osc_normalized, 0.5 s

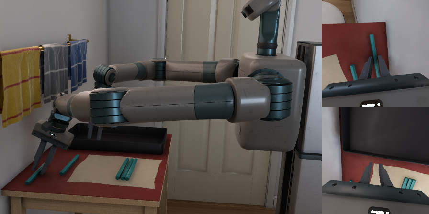R 681 -151 78, 17 0 -98, -98 0 -17, 27. L 812 82 21, 40 1 -92, 92 3 40, 23. Base. Camera 272 1220 539, 10 -97 -23, -99 -11 3

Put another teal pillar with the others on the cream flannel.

[0.000, 0.000, 0.000, 0.000, 0.000, 0.000, 0.58, 0.009, 0.000, -0.013, 0.000, 0.071, 0.000, 0.67, 0.000, 0.000, 0.000]
